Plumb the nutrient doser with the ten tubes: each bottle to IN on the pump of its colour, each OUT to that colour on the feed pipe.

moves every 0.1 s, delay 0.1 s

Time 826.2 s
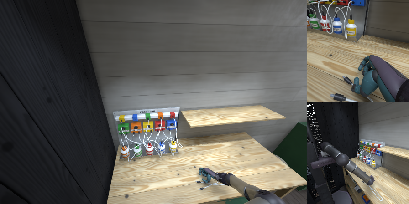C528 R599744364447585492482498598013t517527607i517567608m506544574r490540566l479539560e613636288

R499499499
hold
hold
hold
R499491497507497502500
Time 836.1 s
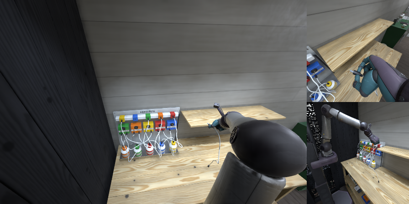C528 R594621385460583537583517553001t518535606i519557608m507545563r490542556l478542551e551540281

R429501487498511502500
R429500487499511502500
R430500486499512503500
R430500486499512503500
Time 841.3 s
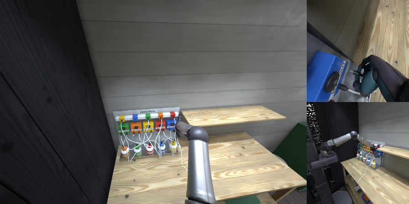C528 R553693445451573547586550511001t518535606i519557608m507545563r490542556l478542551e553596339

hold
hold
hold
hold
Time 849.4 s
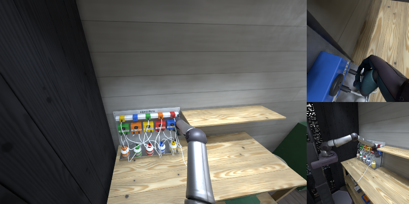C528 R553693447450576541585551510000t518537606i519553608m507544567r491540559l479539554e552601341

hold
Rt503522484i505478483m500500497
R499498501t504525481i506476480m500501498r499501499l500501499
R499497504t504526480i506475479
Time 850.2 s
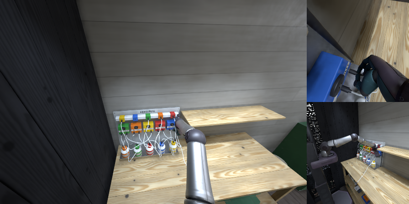C528 R553694449450576540586551510000t517538606i519554608m507545563r490542556l478542551e552603342

hold
R499494510
hold
hold
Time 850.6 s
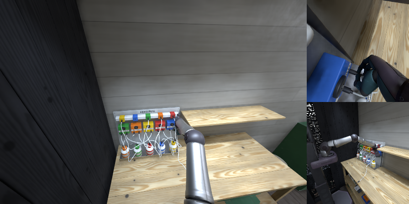C528 R553693450450577540586551510000t517538606i519554608m507545563r490543556l478542551e552605343

hold
hold
hold
hold
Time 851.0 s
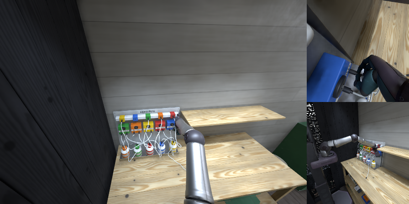C528 R553693450450577540586551510000t517538606i519554608m507545563r490543556l478542551e552605343

hold
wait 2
R499496500t504524482i506475480e505496498
R499496495t504523483i506476481
R499496493t503517490i504483488m500499502r500499502l500499501
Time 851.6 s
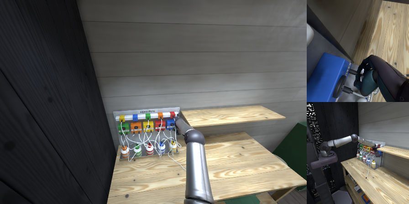C528 R553693450450576541586551510000t517538606i519554608m507545563r490543556l478542551e552604343

Rt501502497i501499496m499499506r500499504l501498505
R499497494t500491500i499511499m499499510r500497507l500499506
Rt500488501i499514499r500498508l501498507
Rt499487502i498513500m500500505
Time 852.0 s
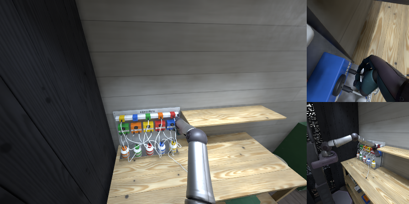C528 R553693448450576541585551511000t518537605i519557607m506544568r490541560l478540555e553601340

Rt500494501i499506501m500500502r500500502
Rt500499500i500500501r500500501l500500501
Rm500500501r500500501
R503496496
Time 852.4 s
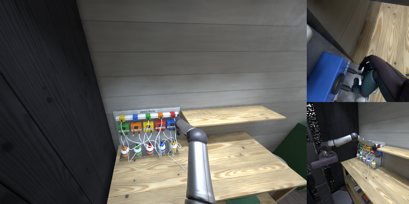C528 R553692447450576541585551511015t517526607i517568608m506544574r490540565l479539559e553601341

R506491492501500499500t500501500
R512487480503501493500
R517487467506502487500
R521487455507502484500
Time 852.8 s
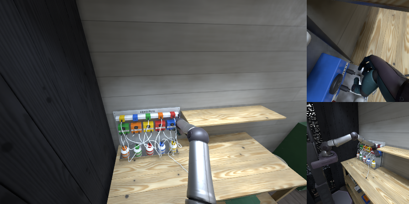C528 R555691445451577542587549511013t517527607i518567608m506544574r490540566l479539560e554597339

R523488448507502485500
R524489444504502490500
R524490441502501495500
R522490438
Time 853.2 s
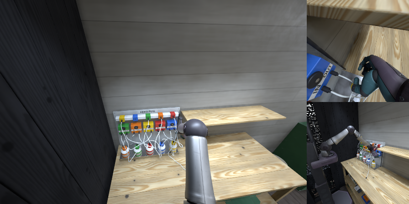C528 R562687430465580549594533512013t517527607i518567608m506544574r490540566l479539560e544579334

R519490437
R514489436
R511490439
R507492456
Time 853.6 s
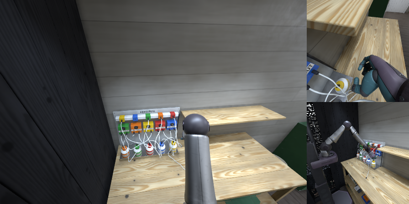C528 R569684410467580550594531512013t517527607i518567608m506544574r490540566l479539560e539567326

hold
R501498492
hold
hold
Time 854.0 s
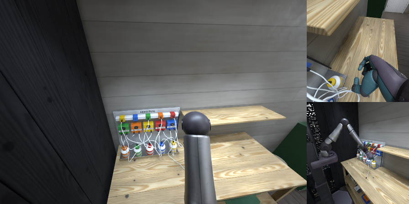C528 R571682399467580550594531512013t517527607i518567608m506544574r490540566l479539560e537562322

hold
hold
R507504481500498499500
R513508464500496498500
R517514454501491495500e477507508
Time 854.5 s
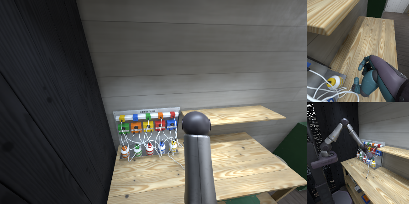C528 R571682398467581549594531512013t517527607i518567608m506544574r490540566l479539560e537562321

R518517457502486493500e472516516
R517521462502482492500e474527523
R518523467501480491500e483532526
R518525469501479491500e492537527
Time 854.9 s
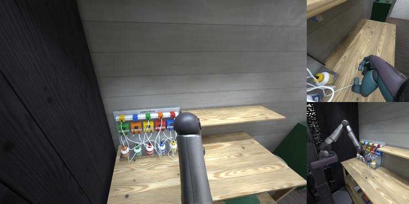C528 R577688384466582546593525526013t517527607i518567608m506544574r490540566l479539560e530566326

R518527470502480491500
R517530472502480491500
R517532473502480491500
R516534476502480491500
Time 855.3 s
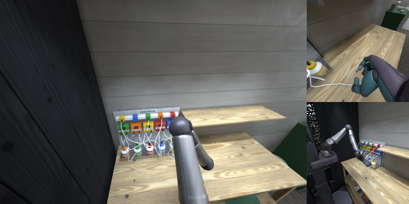C528 R583697374464585538587515548013t517527607i518567608m506544574r490540566l479539560e528578334

R515536478502480491500e519552522
R513537481502480491500e519555519
R511537484502481491500e516553516
R507527489502486494500
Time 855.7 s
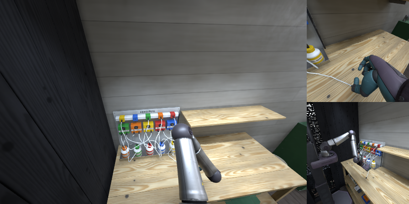C528 R588709366465588531574505567013t517527607i518567608m506544574r490540566l479539560e534595342

hold
hold
hold
hold
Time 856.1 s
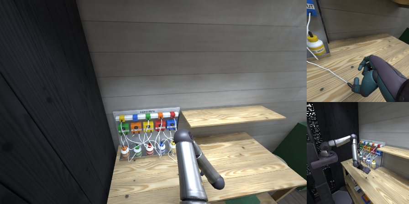C528 R590716364466590529565500576013t517527607i518567608m506544574r490540566l479539560e537605345

R499514496501505499500
R498529493501509498500
R496545492501514498500e493536506
R497553492500517499500e494542505
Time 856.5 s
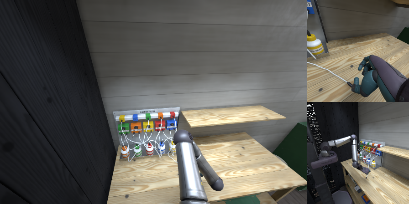C528 R589720363468590531568499573013t517527607i518567608m506544574r490540566l479539560e537608345

R497558493500518500500e494544504
R498556494499518502500
R499539496499513502500
R500520497
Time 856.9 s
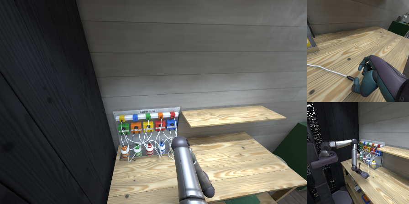C528 R589739361475590536581499558013t517527607i518567608m506544574r490540566l479539560e536622346

R500506498
hold
hold
hold
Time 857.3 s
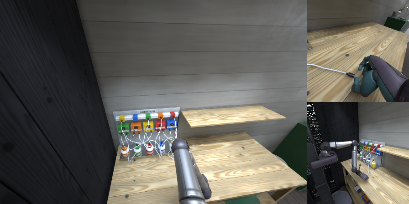C528 R589744361476590537585501553013t517527607i518567608m506544574r490540566l479539560e537626346

hold
R495509508500497500500
R491518515500495500500e495517499
R491521515500495500500
R494518509
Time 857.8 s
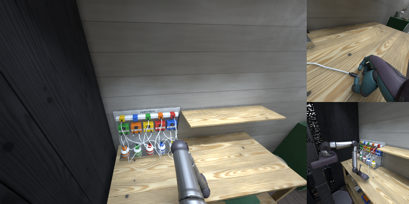C528 R587748364475590536583501556013t517527607i518567608m506544574r490540566l479539560e536628346

R497512503
R499507501
hold
R500501499
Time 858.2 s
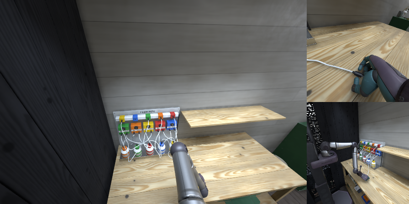C528 R586752366474590536582501557013t517527607i518567608m506544574r490540566l479539560e535632346

hold
Rt500504500i500495500
hold
Rt500504500i500495500
Rt500503500i501494500
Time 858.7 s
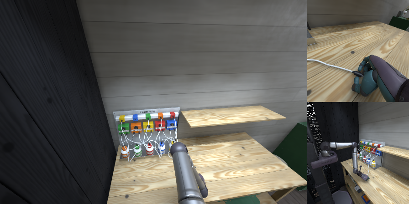C528 R586752366475590536582501557009t518530607i518563608m506544574r490540566l479539560e535633346

Ri501494500
Rt500502500i501494500
Rt500501498i500496498
Rt501510494i502490493m500500498r500501498l500500498
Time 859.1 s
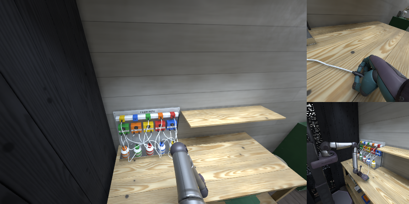C528 R586752365475590536582501557004t517532607i519558609m506544574r490540566l479539560e535633346

Rt502518489i503483487m500500497r500500497l501500497
Rt503520488i504482487m500500497
R500498499t503520489i504480487m500500497r500500497l501501497
R500493499t503520488m500500497r500500497
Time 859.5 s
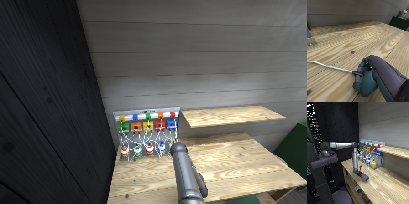C528 R586752365475590536582501557001t518534605i519557607m506544571r490540563l479539557e535633346

R500485499m500500497l501500498
R500473499m500500497r500500497l500500498
R500465500e494470502
R500471499m500500497r500500497l500500498
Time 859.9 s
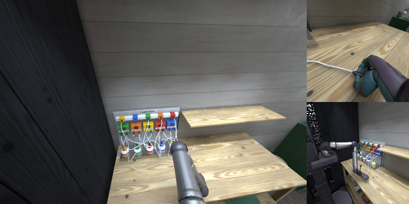C528 R586748365475590536582500557001t518535606i518557608m506544568r490540560l479539554e535629346

R500483499
Rm500500497r500501498l500501498
hold
hold
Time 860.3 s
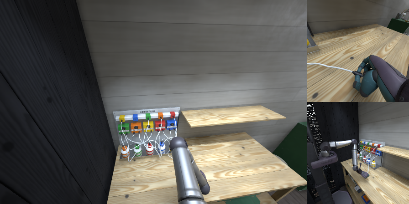C528 R586740366475590536582500557000t518535606i518557608m506544565r491540558l479540552e534622347

Rm500501499r499501499l500501499 B500501500
B500509500
B500524500
Rr500502499 B500540500
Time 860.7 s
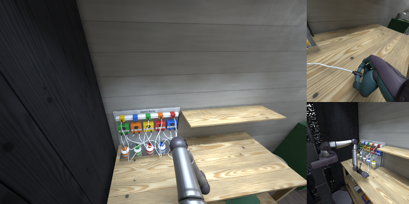C528 R585740365474590536582501557001t518535606i518557608m506544563r490542556l478541551e533622346

B500550500
B500552500
B500546499
B500533499
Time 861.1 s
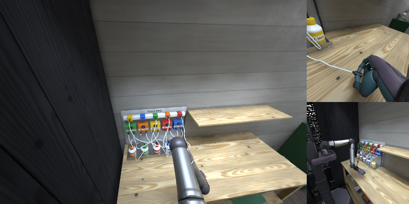C528 R586740366475590536582500557001t518535606i518557608m506545563r490543556l478541551e534622347

B500516500
hold
hold
hold
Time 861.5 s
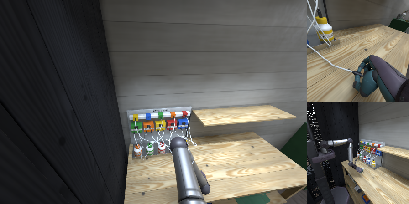C528 R587740365475590536582500557001t518535606i518557608m506545563r490543556l478541551e536622347

hold
hold
hold
hold
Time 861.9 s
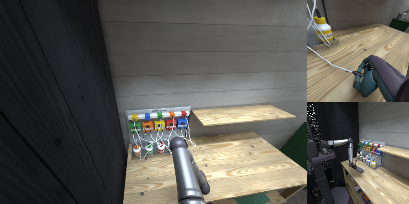C528 R586740365475590536582501557001t518535606i518557608m506545563r490543556l478541551e534622347

hold
R491493496500508500500
R482487492500515500500
R472487488500521500500
